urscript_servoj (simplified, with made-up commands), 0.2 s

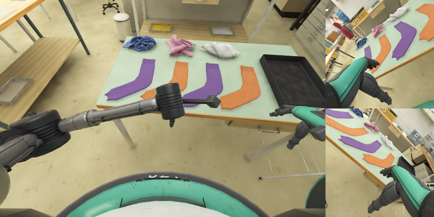R joints -46 32 46 138 54 -67 -1, 284 -407 945, 0 0 -100, 100 0 0, 96, tips 15 -12 123, 21 106 124, 4 106 125, -13 107 122, -28 104 102. L joints 47 21 -73 123 14 -104 77, 360 -31 947, 0 0 -100, -100 0 0, 96, tips 15 12 123, 21 -106 124, 4 -106 125, -13 -107 122, -28 -104 102. Torso joints 327. Base. Head 0 54. Camera 90 -1 1371, 54 0 -84, 0 -100 0
right: servoj([-0.8032, 0.5514, 0.8081, 2.4148, 0.9505, -1.1674, -0.0212])
right: rq_move(0)
right: set_thumb([0.015, -0.012, 0.123])
right: set_index([0.021, 0.106, 0.124])
right: set_middle([0.004, 0.106, 0.125])
right: set_ring([-0.013, 0.107, 0.122])
right: set_little([-0.028, 0.104, 0.102])
left: servoj([0.8221, 0.3683, -1.2806, 2.1422, 0.2362, -1.8175, 1.3507])
left: rq_move(0)
left: set_thumb([0.015, 0.012, 0.123])
left: set_index([0.021, -0.106, 0.124])
left: set_middle([0.004, -0.106, 0.125])
left: set_ring([-0.013, -0.107, 0.122])
left: set_little([-0.028, -0.104, 0.102])
set_torso([0.327])
set_base([0.000, 0.000, 0.0000])
set_head([0.0001, 0.9492])

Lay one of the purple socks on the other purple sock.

right: servoj([-0.7933, 0.5643, 0.7980, 2.4075, 0.9444, -1.1714, -0.0109])
left: servoj([0.8233, 0.3691, -1.2760, 2.1328, 0.2421, -1.8092, 1.3458])
set_base([0.015, 0.002, 0.0000])
